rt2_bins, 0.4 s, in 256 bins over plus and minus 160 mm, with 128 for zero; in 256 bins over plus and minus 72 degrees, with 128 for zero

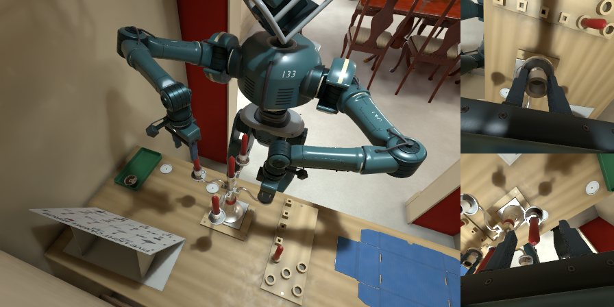R 426 -159 361, 0 0 -100, -31 -95 0, 66. L 393 119 240, 1 -4 -100, 100 8 1, 30. Base. Camera 840 176 961, -59 -26 -77, -41 91 1

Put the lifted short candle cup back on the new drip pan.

0 128 128 128 128 128 128 101 128 128 128 130 126 42 206 128 128 128
